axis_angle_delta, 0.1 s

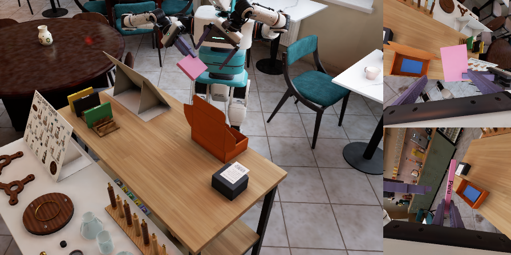R 478 -97 1214, 40 74 -54, -6 -57 -82, 14. L 530 -7 1253, 0 -50 -87, -26 -84 48, 128. Base. Camera 1836 178 1943, -75 -15 -64, -20 98 1

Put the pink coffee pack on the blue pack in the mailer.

right position: -0.2 3.3 0.4; rotation: 0.79 -0.52 0.33 4.5; gripper: 0.0
left position: 0.0 -0.1 0.1; rotation: -0.41 -0.80 -0.44 0.1
base: 0.0 0.0 0.0
